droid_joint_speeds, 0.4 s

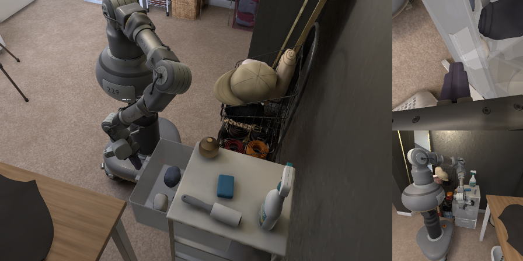R joints -53 94 -34 119 -40 -70 105, 337 141 605, 12 40 -91, 24 88 42, 0. Torso joints 129. Camera 904 529 1620, -62 -16 -76, -29 96 4

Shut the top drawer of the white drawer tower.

[-0.29, -0.21, 0.17, -0.22, 0.05, 0.48, 0.31, 1.00, -0.001]
